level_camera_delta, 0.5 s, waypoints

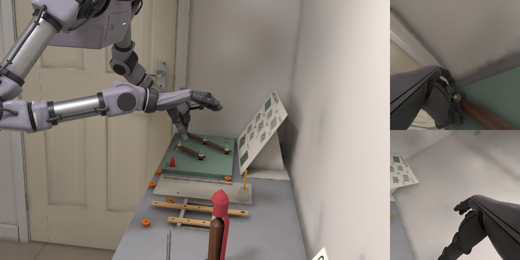R 34 344 1116, 71 71 0, 65 -64 41, 96, tips 15 -12 123, 26 105 124, 5 106 125, -16 106 122, -40 102 103. L -10 653 1958, 5 100 3, 15 2 -99, 15, tips 15 -25 109, 23 -67 110, 5 -43 72, -11 -40 63, -27 -38 57. Base. Camera 690, 2 31 95, 100 -6 0

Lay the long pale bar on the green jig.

Ri500500500m500500500r500500500 L500478498500500500501t500500500i500500500m500500502r500500502l500501502 B500500500
